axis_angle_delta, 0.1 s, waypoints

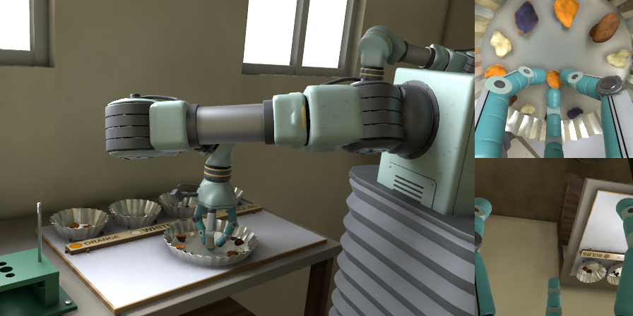R 448 -64 259, 0 0 -100, 0 100 0, 142, tips 0 -82 147, 71 41 147, -71 41 147. L 362 349 29, 0 0 -100, 83 56 0, 19, tips 0 17 146, 16 -9 146, -15 -9 147. Base. Camera -560 646 468, 91 -33 -24, -32 -94 9

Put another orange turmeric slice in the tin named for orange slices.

right position: 0.0 0.0 0.0; rotation: -0.77 -0.63 0.04 0.1
left position: -0.1 0.0 -0.2; rotation: 0.20 0.35 0.92 0.2; gripper: 0.1; thumb: 0.0 -0.5 -0.2; index: -0.6 0.4 -0.3; middle: 0.6 0.4 -0.3
base: 0.0 0.0 0.0
